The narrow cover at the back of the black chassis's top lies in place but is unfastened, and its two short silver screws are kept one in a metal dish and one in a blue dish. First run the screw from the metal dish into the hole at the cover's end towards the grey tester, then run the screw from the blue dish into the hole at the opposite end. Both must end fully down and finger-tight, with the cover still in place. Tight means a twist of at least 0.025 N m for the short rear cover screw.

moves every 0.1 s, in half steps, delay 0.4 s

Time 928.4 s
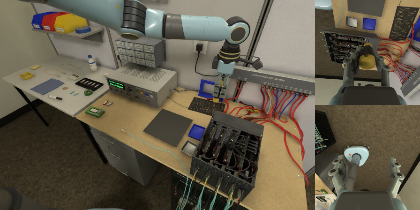C541 R473589162495600503448499414104e410551199 L560592376500600500544500590031e481523381

L492516503498620499500
L495516502500620500500
L496516500502620501500
L496516505500620500500
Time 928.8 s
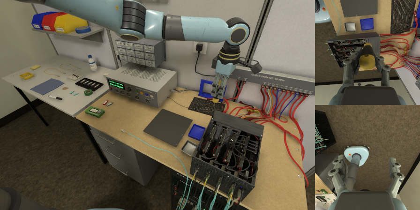C541 R472589161495600503448500414104e410551199 L559592376500600501571500570031e482524380

L494516504500620500500
L496516505500618500500
L499516506499620502500
L499516506499620502500
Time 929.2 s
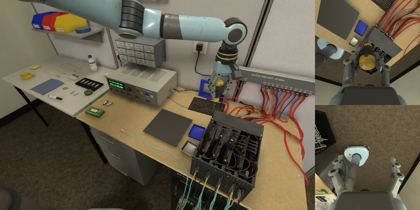C541 R472589161495600503448500414104e410551199 L558592376500600501600500490031e480523382

L502516505499620502500
L502516505499620502500
L502516505499618502500
L501516503500618500500
